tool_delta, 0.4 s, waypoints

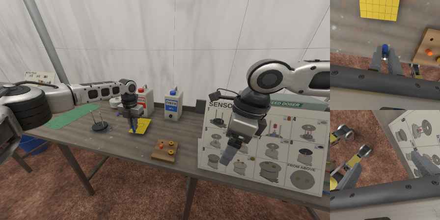R 189 255 239, -7 100 5, 55 0 83, 110. L -162 346 455, -1 100 0, 95 1 -32, 15. Base. Camera 459, 0 48 88, 100 0 0

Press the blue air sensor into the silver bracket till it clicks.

R501499500500500500500 L498498500500500500486 B478497614
